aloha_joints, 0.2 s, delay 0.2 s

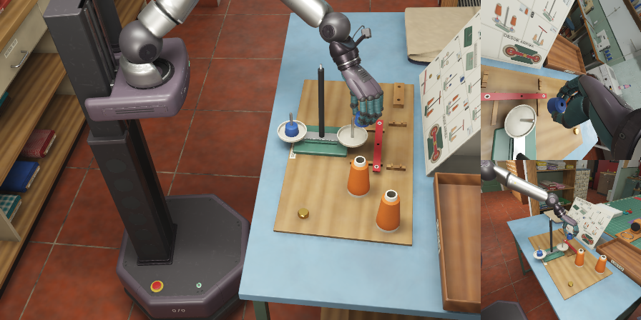R joints -29 58 -59 86 32 31 15, 634 -156 165, -12 -13 -98, 72 -70 0, 30, tips 15 24 124, 21 69 125, 4 68 126, -13 63 122, -28 65 109. Torso joints 774. Base. Camera 465 -1248 1186, -10 68 -73, 99 3 -11
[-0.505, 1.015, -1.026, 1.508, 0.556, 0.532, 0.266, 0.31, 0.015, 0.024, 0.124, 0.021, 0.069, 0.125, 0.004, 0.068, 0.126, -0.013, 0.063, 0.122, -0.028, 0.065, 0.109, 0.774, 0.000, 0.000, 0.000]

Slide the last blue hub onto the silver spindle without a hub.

[-0.664, 1.086, -1.112, 1.556, 0.553, 0.613, 0.459, 0.16, 0.016, 0.037, 0.121, 0.020, 0.061, 0.123, 0.004, 0.065, 0.124, -0.013, 0.064, 0.122, -0.027, 0.066, 0.109, 0.774, 0.000, 0.000, 0.000]
